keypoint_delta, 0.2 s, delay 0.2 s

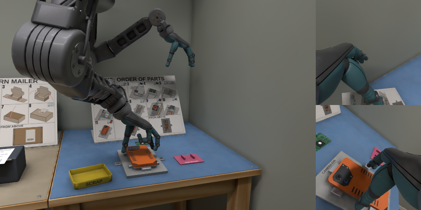R -60 316 811, 0 100 0, 96 0 30, 91, tips 15 -7 124, 23 97 127, 6 101 125, -10 40 66. L 99 39 1106, 0 100 0, -95 0 -30, 96, tips 15 12 123, 21 -106 124, 4 -106 125, -13 -107 122. Base. Camera 368, 0 20 98, 100 -1 0

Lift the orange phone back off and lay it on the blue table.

R500513500495500499503500502t500500500i500504499m500500500r500500499
